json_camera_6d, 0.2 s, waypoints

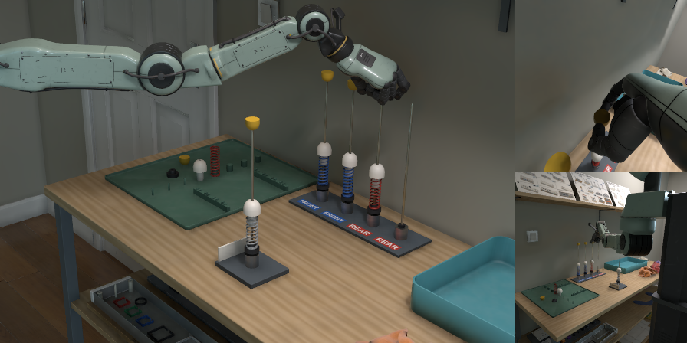R 290 -171 1907, 24 62 75, 88 20 -44, 11, tips 24 35 128, 25 76 130, 8 54 76, -13 51 68. Base. Camera 947, 1 -92 -40
{"arm": {"position": [0.290, -0.171, 1.907], "rotation": [0.419, -0.762, 0.494, 0.876, 0.197, -0.440], "gripper": 0.011, "thumb": [0.024, 0.035, 0.128], "index": [0.025, 0.076, 0.130], "middle": [0.008, 0.054, 0.076], "ring": [-0.013, 0.051, 0.068]}, "base": [0.000, 0.000, 0.000]}

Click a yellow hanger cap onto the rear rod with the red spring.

{"arm": {"position": [0.290, -0.174, 1.905], "rotation": [0.421, -0.760, 0.495, 0.876, 0.200, -0.439], "gripper": 0.000, "thumb": [0.025, 0.051, 0.121], "index": [0.027, 0.059, 0.122], "middle": [0.008, 0.053, 0.077], "ring": [-0.013, 0.051, 0.068]}, "base": [0.000, 0.000, 0.000]}
